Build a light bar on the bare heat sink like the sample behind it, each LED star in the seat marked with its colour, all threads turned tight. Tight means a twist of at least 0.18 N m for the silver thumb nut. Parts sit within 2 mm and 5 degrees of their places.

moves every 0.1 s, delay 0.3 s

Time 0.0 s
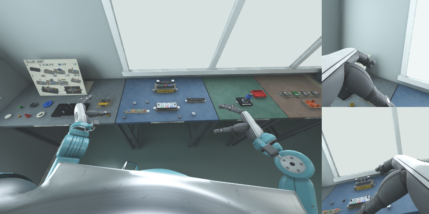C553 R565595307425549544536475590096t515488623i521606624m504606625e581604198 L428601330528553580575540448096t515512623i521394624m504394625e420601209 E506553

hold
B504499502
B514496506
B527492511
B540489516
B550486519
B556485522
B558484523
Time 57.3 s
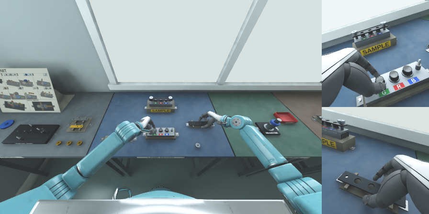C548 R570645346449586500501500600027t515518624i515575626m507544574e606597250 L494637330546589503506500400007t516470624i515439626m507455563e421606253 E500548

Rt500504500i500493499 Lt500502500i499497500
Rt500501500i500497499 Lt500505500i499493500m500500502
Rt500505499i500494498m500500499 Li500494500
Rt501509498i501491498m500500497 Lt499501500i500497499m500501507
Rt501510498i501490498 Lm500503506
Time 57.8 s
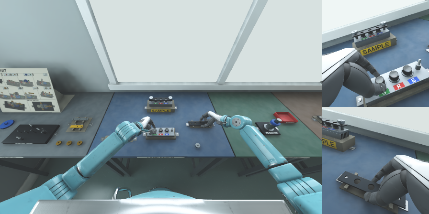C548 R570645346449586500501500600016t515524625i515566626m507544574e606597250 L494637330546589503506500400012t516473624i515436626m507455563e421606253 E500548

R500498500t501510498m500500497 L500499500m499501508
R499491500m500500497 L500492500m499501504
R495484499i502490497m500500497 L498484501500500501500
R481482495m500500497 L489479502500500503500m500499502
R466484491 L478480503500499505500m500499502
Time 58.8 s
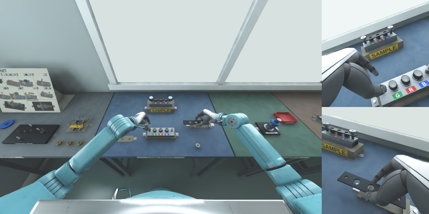C548 R555635342449586500500500600015t515525625i516565625m507544567e602600249 L482629332538593503508500400015t515474624i515432625m506457574e413602256 E500548

R453488487 L452505507498498511500
R452490488 L452505507498498511500
R452493488 L452506508499498511500
R452497488 L453506508499498510500
R454501488 L456505507499498510500
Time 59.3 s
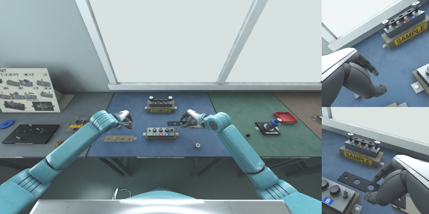C548 R532629336449586500500500600015t515525625i516565625m507544563e592605249 L458631335520598502511500401015t515474624i515432625m506457574e402596255 E500548

R464506490e479504500 L466504505499498508500
R475508493e492500503 L477502503499499505500
R488506497e499499503 L489501502
L497500501500500501500
hold
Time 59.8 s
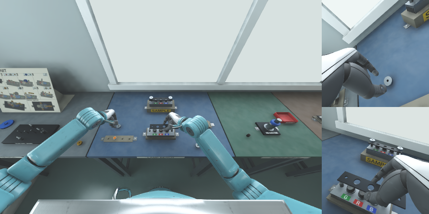C548 R508628330449586500500500600015t515525625i516565625m507544563e577609250 L434634339503600501514500401015t515474624i515432625m506457574e394590254 E500548

hold
hold
hold
Lt500504501i500495502m500500505
Lt499515502i500483502m499495523
Lt500528501i506471501m498472544
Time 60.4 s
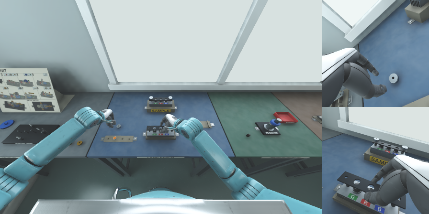C548 R505630329449586500500500600015t515525625i516565625m507544563e576609251 L431634339500600500515500401015t515474624i515432625m506457574e393589254 E500548

Lt500532498i505471498m499448545
Lt500525496i507479497m501443528
Lt500513497i505490497m502465508
Lm502482500
hold
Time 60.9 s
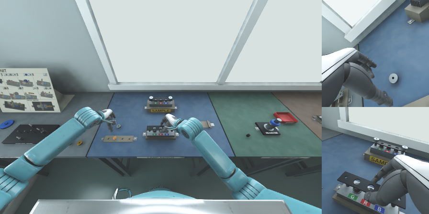C548 R505630329449586500500500600015t515525625i516565625m507544563e576609251 L431634339500600500515500401086t515507625i520398625m505412625e393589254 E500548

hold
R500502501500500501500 Lt500498501i501501500m500503500
R500504503 Lt500492501i500506500m500510500
R500505503500500501500 Lt500489501i500509500m500512500
R500504502 Lt500487501m500512500
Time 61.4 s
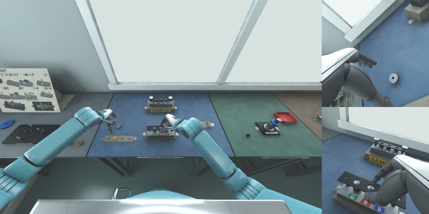C548 R505630329448585500500500600015t515525625i516565625m507544563e576609251 L431634339500600500515500401096t515512623i523399626m507395625e393589254 E500548

R500503500 Li500507499m500512500
Li500509499m500512500
Lt500497498i500510500m500512500
Lt500493499i500511500m500512500
Lt500490500i500512500m500507500
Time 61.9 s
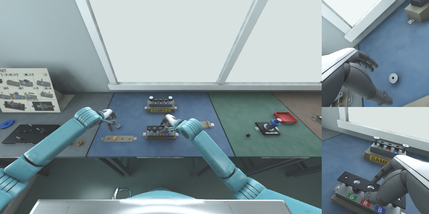C548 R505632330447585500500500600015t515525625i516565625m507544563e576609251 L431634339500600500515500401070t515497626i523410626m506412626e393589254 E500548

Ri501491498m500501499 Lt500489500i500505500m500505500
Lt500489500i500505500m500504500
Lt500501500i500501500m500502500
Rt501511498 Lt500497499i500505499m500504499
Lt500498500i500502500m500501500
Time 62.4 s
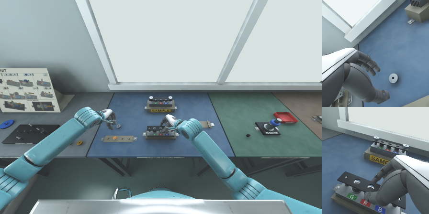C548 R505632330447585500500500600015t515525625i516565626m507545563e576609251 L431634339500600500515500401046t515486625i523425626m506425626e393589254 E500548

R500502500 Lt500495500
R500506500 Lt500499500
R500508500 Lt500496499i500502499m500502499
R500507500 Lt500498500i501500500m500499500
R500505500 Lm500499500
hold
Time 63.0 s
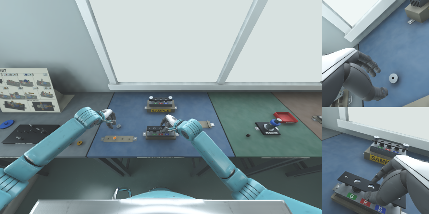C548 R505633330447585500500500600015t515525625i515565626m507545562e576609250 L431634339500600500515500401038t515481624i523428626m506428625e393589254 E500548

Li500499500
hold
Rt500509498
Rt500505499i500496499
Rt500499500i500501500
hold
Rt500498500i500501500
Rt500498500i500502500
Rt500497500i500503500
